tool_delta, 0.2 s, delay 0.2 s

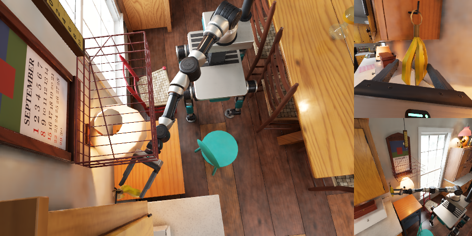R -237 1113 27, -46 0 -89, -87 18 45, 98. Camera 1449, -4 95 30, 100 4 0

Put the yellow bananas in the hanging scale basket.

R500500503499500500492
